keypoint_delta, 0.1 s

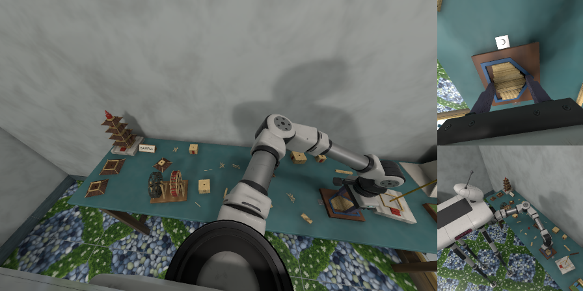R 522 606 234, 8 100 0, 9 -1 100, 65. Base. Camera 638, 0 74 67, 100 0 0

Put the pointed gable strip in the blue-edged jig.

R500500500498500487502500513
